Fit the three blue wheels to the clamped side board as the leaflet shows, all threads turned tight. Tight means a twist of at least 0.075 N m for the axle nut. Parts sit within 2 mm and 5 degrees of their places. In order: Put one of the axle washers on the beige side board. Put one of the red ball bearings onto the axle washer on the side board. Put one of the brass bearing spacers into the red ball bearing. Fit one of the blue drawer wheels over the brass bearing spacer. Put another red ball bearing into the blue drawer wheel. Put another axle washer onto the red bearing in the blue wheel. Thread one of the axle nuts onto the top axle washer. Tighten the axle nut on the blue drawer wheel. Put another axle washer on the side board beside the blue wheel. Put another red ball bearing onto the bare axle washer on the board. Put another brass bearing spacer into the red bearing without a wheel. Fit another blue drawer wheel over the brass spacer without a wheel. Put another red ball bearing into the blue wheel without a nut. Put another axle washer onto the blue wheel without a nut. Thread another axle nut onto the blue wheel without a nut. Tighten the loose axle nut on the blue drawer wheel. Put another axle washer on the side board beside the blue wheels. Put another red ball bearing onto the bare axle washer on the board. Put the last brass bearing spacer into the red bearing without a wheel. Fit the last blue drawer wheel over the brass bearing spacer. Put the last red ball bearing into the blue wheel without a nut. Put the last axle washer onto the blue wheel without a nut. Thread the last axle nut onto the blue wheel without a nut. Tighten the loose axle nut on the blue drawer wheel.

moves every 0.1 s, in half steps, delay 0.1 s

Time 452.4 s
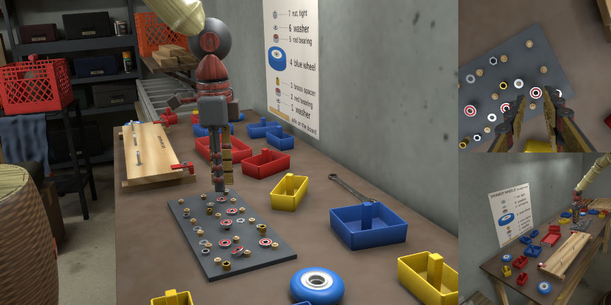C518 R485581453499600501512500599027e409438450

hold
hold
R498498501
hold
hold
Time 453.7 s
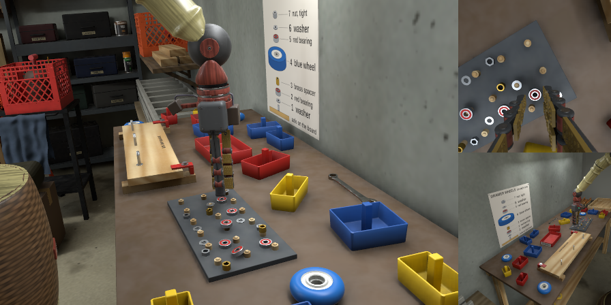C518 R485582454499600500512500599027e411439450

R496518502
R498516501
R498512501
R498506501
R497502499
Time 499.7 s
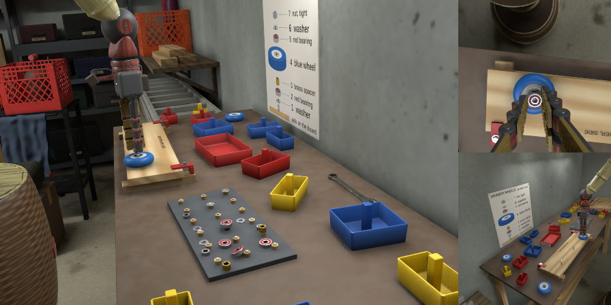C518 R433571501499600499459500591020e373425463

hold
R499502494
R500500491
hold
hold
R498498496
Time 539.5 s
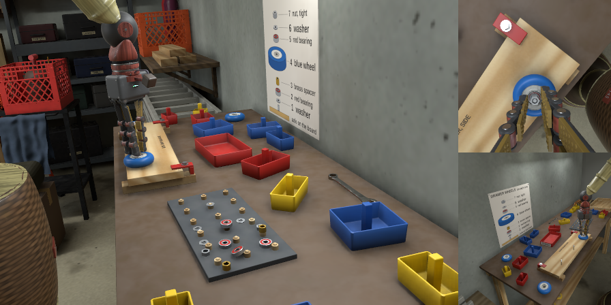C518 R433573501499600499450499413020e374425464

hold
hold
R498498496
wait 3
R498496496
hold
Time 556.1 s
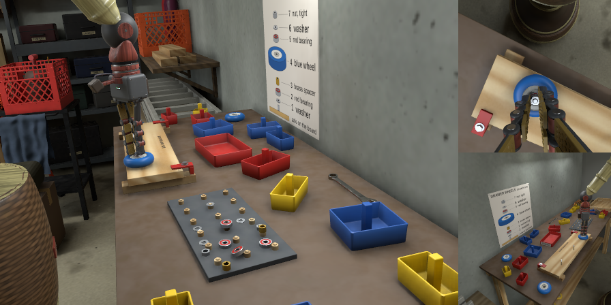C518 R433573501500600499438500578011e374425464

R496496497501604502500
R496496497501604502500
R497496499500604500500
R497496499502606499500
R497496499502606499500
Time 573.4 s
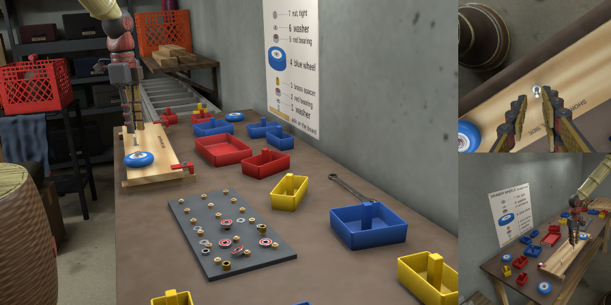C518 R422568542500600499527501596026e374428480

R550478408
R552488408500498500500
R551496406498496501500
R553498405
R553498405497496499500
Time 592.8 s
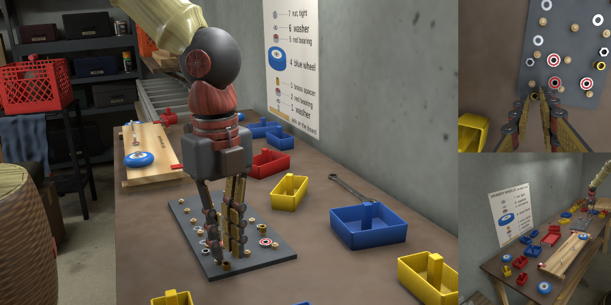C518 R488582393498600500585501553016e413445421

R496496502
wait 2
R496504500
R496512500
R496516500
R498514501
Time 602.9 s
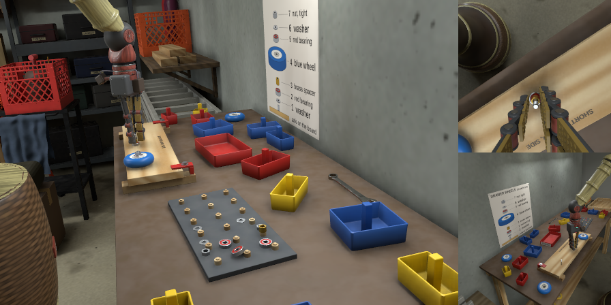C518 R421578544499600499527501596017e377433486

R498452501500502500540
R494436517500504500540
R489436538500504500540
R485450568500506500540
R480470589500508500540
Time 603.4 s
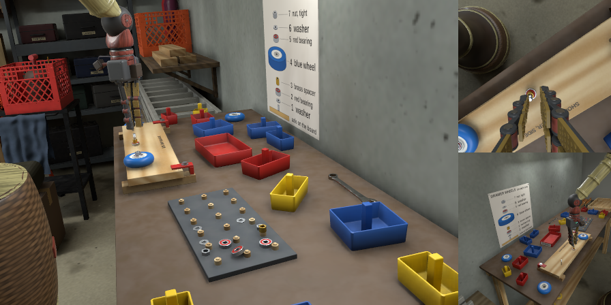C518 R420566548500600499529501596019e374429483

R477486599500508500540
R478490601501506502540
R476492598503506501540
R478494597502508499538
R476496598502508499500
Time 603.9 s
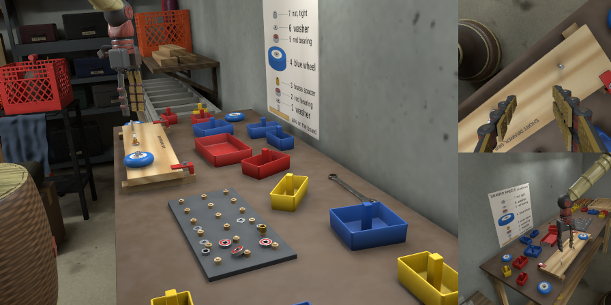C518 R415563574499600498535502594061e374435497

R476498598503506501500
R477496599503506501500
R479496598503508501500
R477496599503508501500
R476498598502506499500
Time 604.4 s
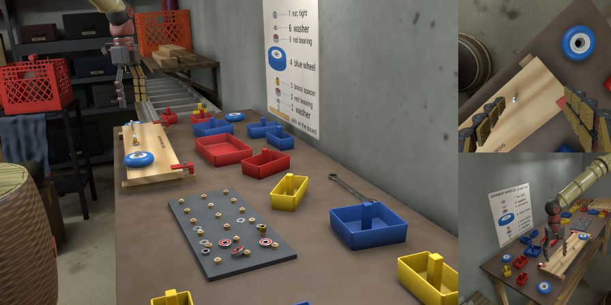C518 R410562602500600498542502591090e375445515

R476500598502506499500
R476502598503508501500
R478508597504508500500
R479516591504506498500
R481528574502506499500
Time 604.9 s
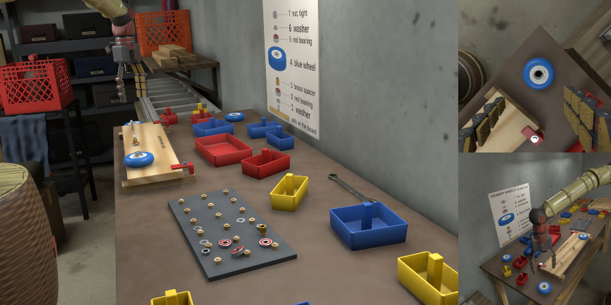C518 R404564629500600498548502588090e375462533

R486536553
R494536526503504501500
R497526506
R499512498
hold
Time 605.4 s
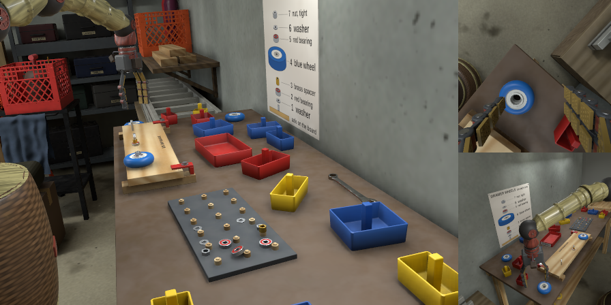C518 R402573642500600498551502586090e374477544

hold
R498498480502522499500
R497496465502542499500
R495492457500552500500
R495494457500554500500
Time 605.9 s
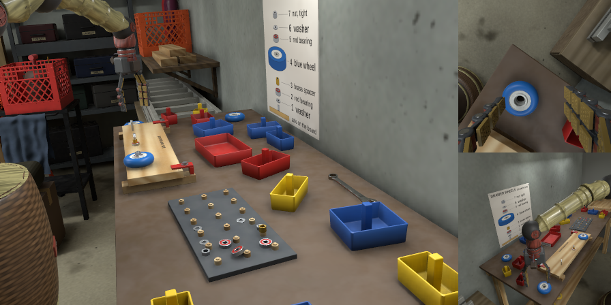C518 R401574639500600499564501577090e374473541

R497498465500546500500
R498498471500536500500
R498496483500520500500
hold
hold
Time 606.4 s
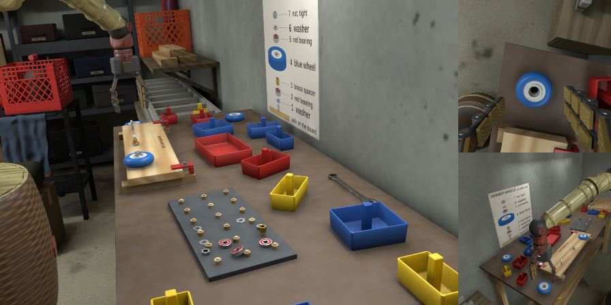C518 R400574631500600499587500549090e373466536

hold
R500510496
R500528496500500500500
R500544496
R499546498
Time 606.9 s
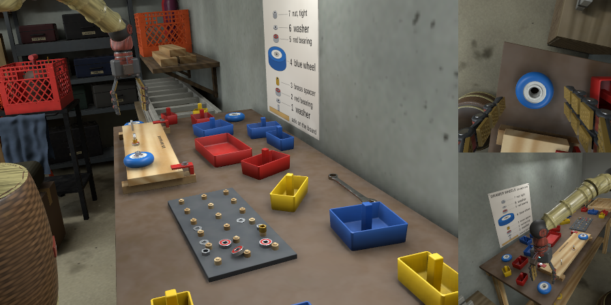C518 R400577631500600499587501549090e374468537

R498542496
R497536495
R498526496
R499518498
R500508496
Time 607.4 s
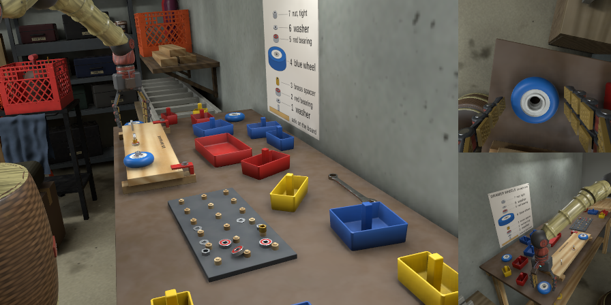C518 R400588631500600499587501549090e374473540

hold
hold
R499494498
hold
hold
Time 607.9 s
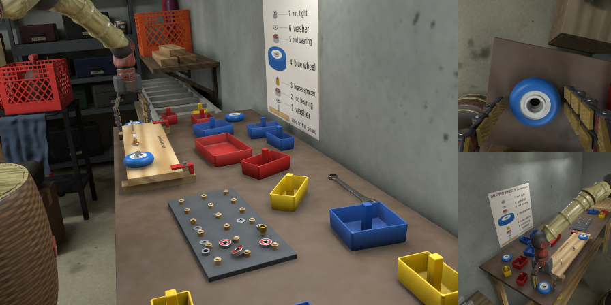C518 R400590631500600499587501549090e374474540

R498496496500500500471
hold
hold
hold
hold
hold
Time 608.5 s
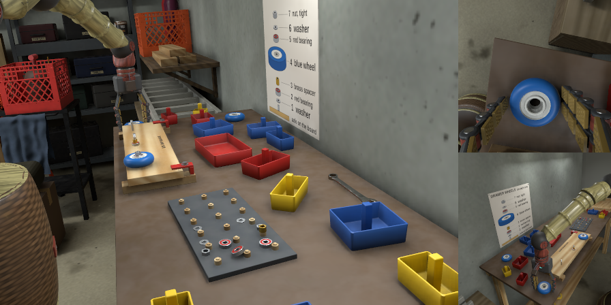C518 R400590631500600499587501549079e374474540

hold
hold
hold
hold
hold
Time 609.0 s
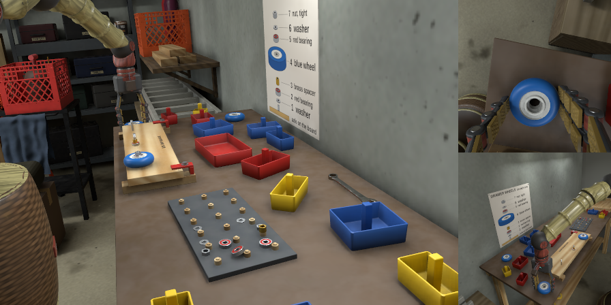C518 R400590631500600499587501549073e374474540

hold
R498476496
R498452496
R500422496500494500500
R501408490500488500500
R506404474500482500500
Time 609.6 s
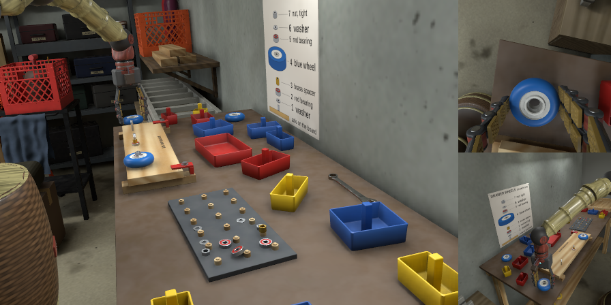C518 R400582631500600499587501550073e374469538

R512408455500480500500
R516426430500478500500
R520444411498478501500
R523466401498478501500
R525480400497478499500
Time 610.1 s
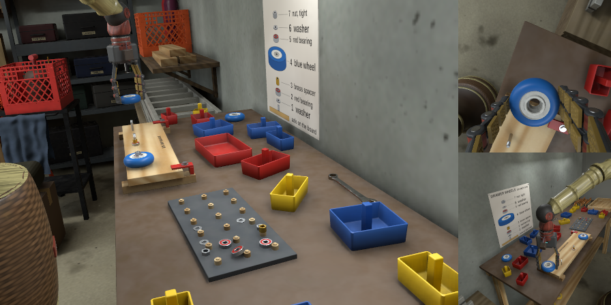C518 R404561617500600500576500565073e373451524

R524492398497478499500
R525494397497478499500
R524496395498478501500
R524496395498480501500
R524496395500480500500
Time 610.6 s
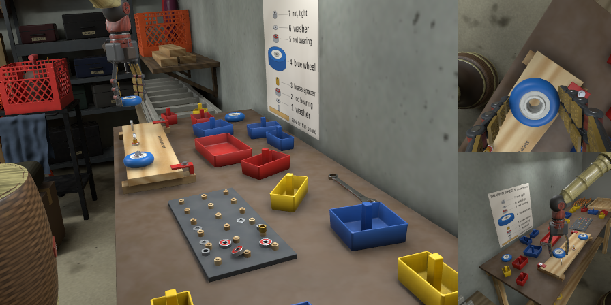C518 R410559590500600500561501580073e373438506

R525496397499478498500
R525498397497478499500
R525500397497478499500
R525508397497478499500
R524514402497480499500
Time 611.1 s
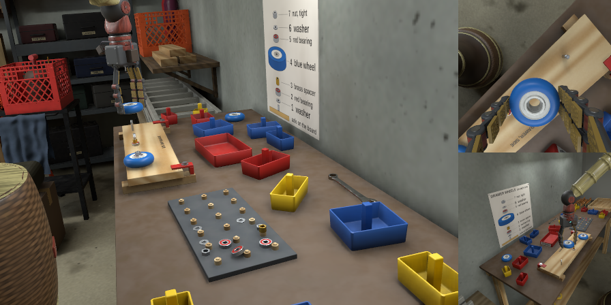C518 R417560563499600500544500590073e372430488

R519526419498482501500
R513536440500484500500
R507538467499488498500
R502528487499492498500
R499514494
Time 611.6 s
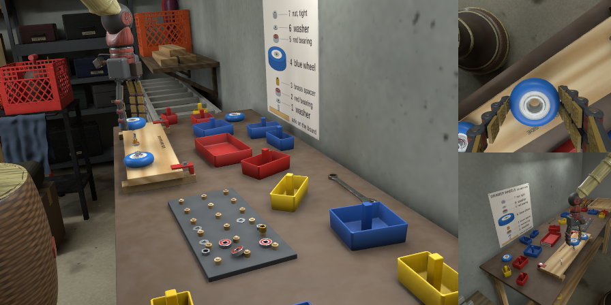C518 R421568545499600500529500596073e374429481

R498502496
hold
hold
R499506498
R499516498
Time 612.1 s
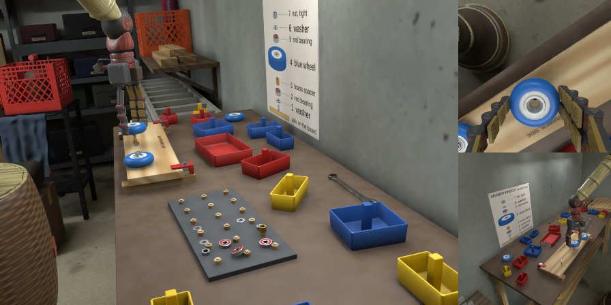C518 R421570544500600499527501596073e374430482

R499526498
R498528496
R498528496
R498522496
R501514497
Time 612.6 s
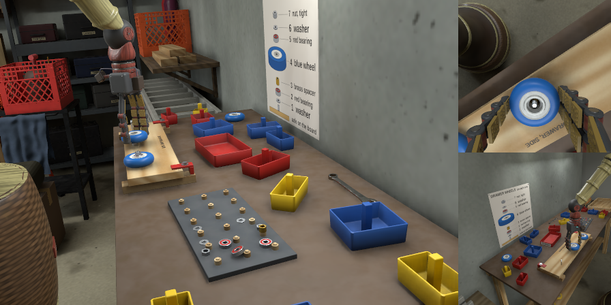C518 R421577544499600499527501596073e377433486

R498510496
hold
hold
R498498496
R498496496
hold
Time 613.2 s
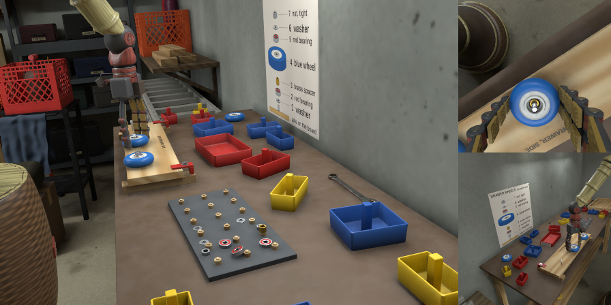C518 R421580544500600499527501596073e378434487

hold
R499496498500500500512
hold
hold
hold
hold
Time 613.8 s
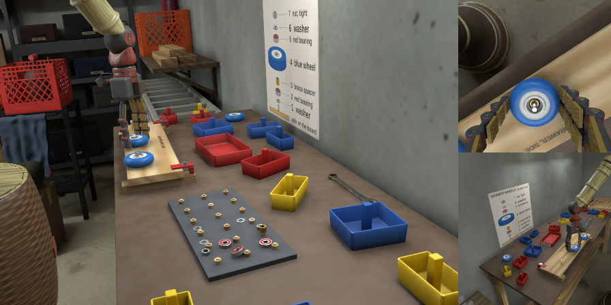C518 R421580544500600499527501596077e378434487

hold
hold
hold
R498474496
R501450493500500500460
R510430481500500500460
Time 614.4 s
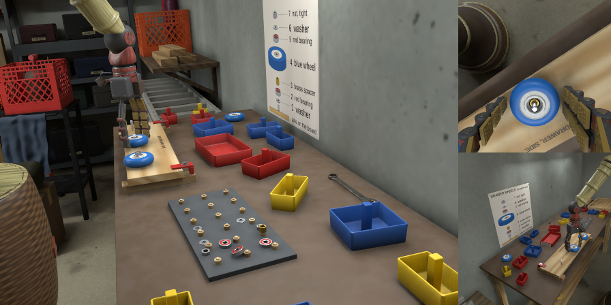C518 R421578544499600499527501596085e377433486

R522428461500498500460
R538442436500496500500
R549462416500496500500
R557482405498496501460
R559490404497496499460
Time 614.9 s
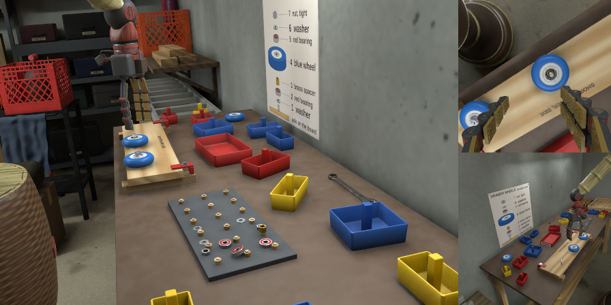C518 R428563532499600500525500597076e373426473

R559496404497496499460
R556498403497496499466
R558500402
R558498402499496498500
R558498402499496498500
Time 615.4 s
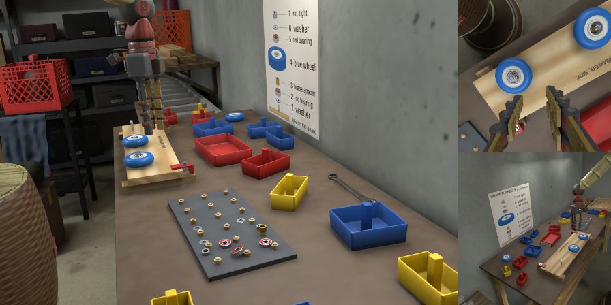C518 R444562507499600500522500598032e376425464

R558498402497496499500
R558500402497496499500
R560500401497496499500
R560500401497496499500
R560498401499496498500
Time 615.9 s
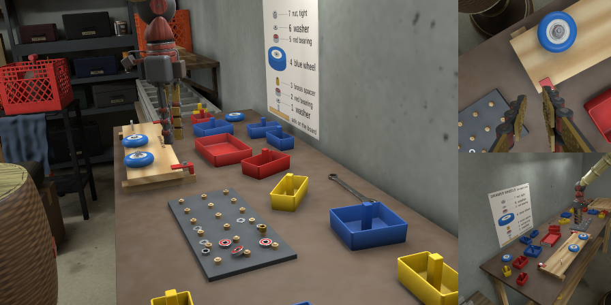C518 R459562481498600501518500598025e382426457

R558498402499496498500
R558498402496496497500
R559500404496496497500
R559500404497496499500
R559500404497496499500
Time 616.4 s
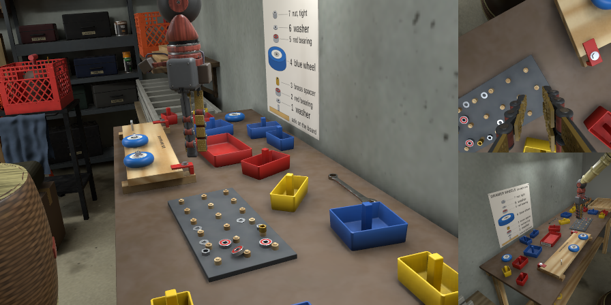C518 R474562456499600501515499599025e392429450

R559498404499496498500
R557498405499496498500
R557500405
R557506405497496499500
R556514407
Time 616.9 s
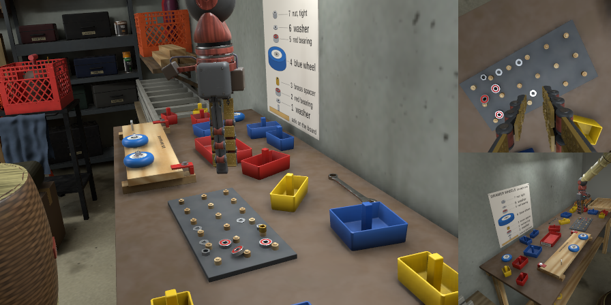C518 R490562430499600501511499599025e404434440

R553532414497496499500
R547548424
R530564447499496498500
R516568471
R504556491498498496500
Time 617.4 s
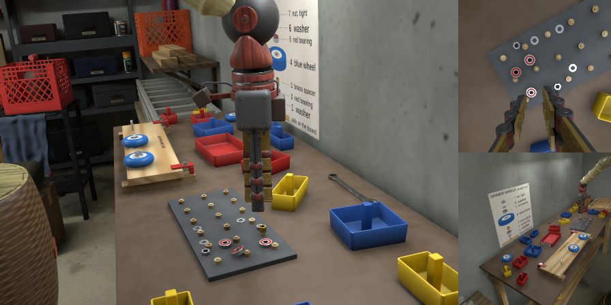C518 R503573409498600501508499600025e418446429

R500538500
R496518502
R496506502
hold
hold
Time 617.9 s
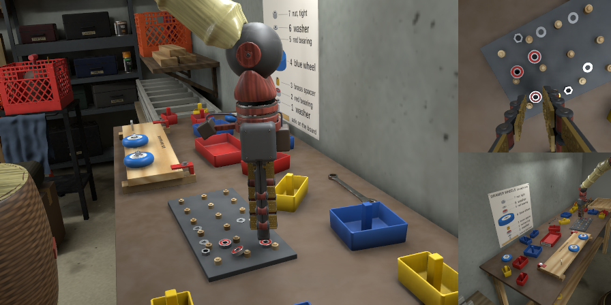C518 R504582408499600501507499600025e422450428

hold
hold
R496496502
R496494505
hold
R496496502
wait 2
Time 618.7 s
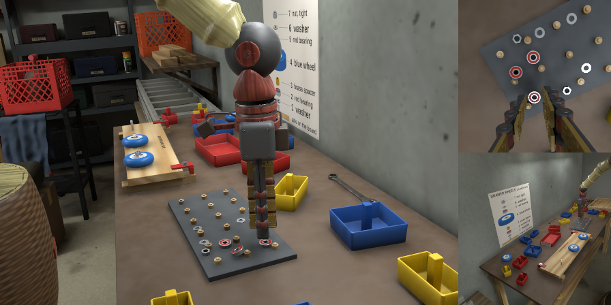C518 R503582408499600500507500600025e421450428

R498504501
R498512501
R498518501
R498516501
R496512500
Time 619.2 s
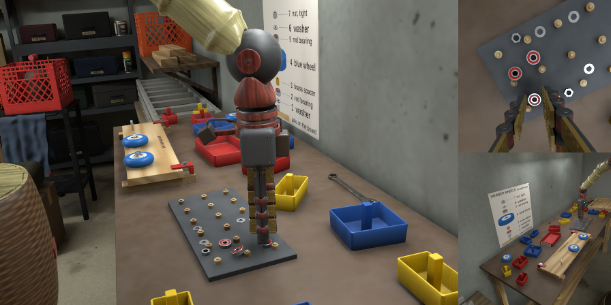C518 R504585408499600501507500600025e423452428

R496506500
hold
R498498501
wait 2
R496496502500500500490
hold
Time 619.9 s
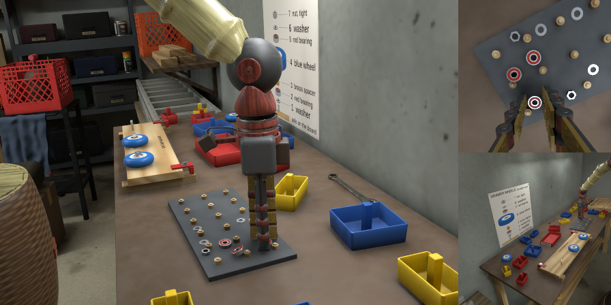C518 R504588408499600501507500600025e423453428

hold
hold
hold
hold
R498496501500500500492
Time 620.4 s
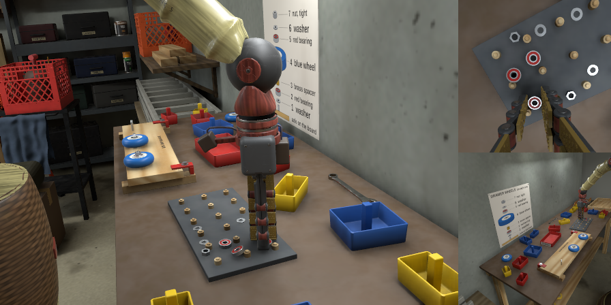C518 R503588408499600501507499600021e423453428

hold
R497496499500500500504
hold
hold
hold
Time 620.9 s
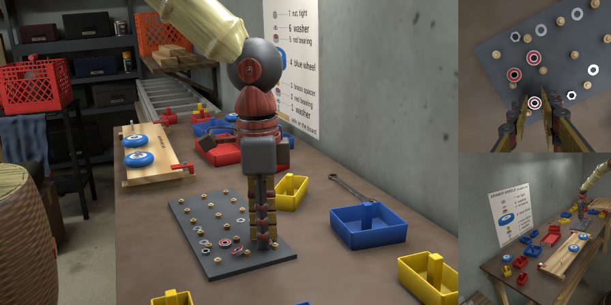C518 R503588408499600501507499600020e424453428

hold
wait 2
R496474502
R497448504
R493422508
R486412519
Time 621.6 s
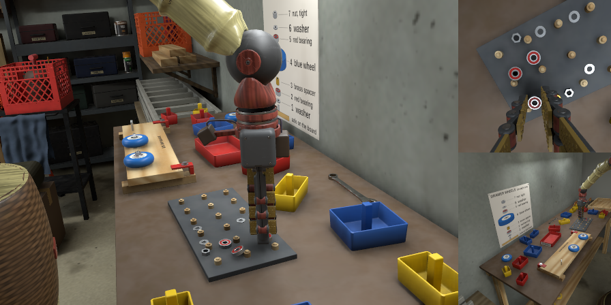C518 R504583408499600501507499600021e421450428

R472414541
R460428563
R449450581
R442468589
R439486593
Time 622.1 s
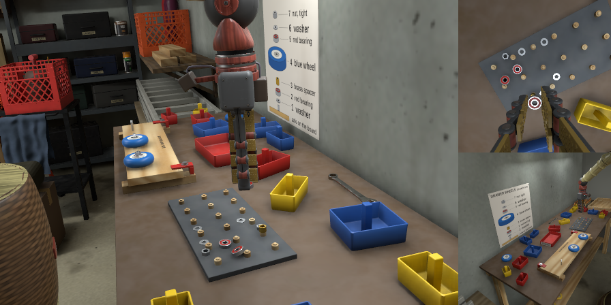C518 R496564421500600500507500600021e408438436

R441494592501502502500
R439498593
R439498593
R440496595
R440496595
